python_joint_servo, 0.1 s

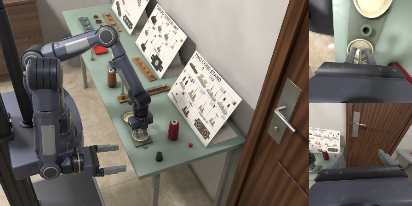R joints 105 4 0 140 83 91 2, 226 -447 361, 99 -13 -11, -10 -97 24, 110. L joints -21 78 15 80 129 -44 165, 447 -91 31, 0 0 -100, 99 11 0, 32. Torso joints 574. Base. Camera 15 -1174 1302, 31 67 -67, 92 -39 4
right.servo_j([1.839, 0.065, -0.002, 2.450, 1.450, 1.586, 0.030])
right.gripper.move(0.110)
left.servo_j([-0.369, 1.369, 0.255, 1.396, 2.259, -0.765, 2.886])
left.gripper.move(0.032)
torso.move(0.574)
base.move(0.000, 0.000, 0.000)

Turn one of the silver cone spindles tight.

left.servo_j([-0.369, 1.371, 0.255, 1.394, 2.259, -0.767, 2.887])
